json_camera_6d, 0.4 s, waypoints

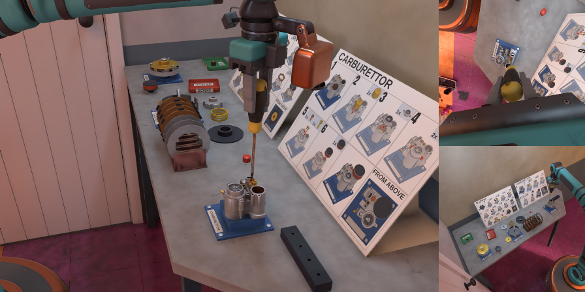R 69 -81 781, 0 87 50, 65 -38 66, 33. Camera 581, 0 -87 -50
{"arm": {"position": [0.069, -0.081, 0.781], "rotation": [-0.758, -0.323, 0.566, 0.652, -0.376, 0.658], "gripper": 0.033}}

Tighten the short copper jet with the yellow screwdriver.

{"arm": {"position": [0.068, -0.087, 0.779], "rotation": [-0.987, -0.076, 0.142, 0.161, -0.492, 0.855], "gripper": 0.023}}
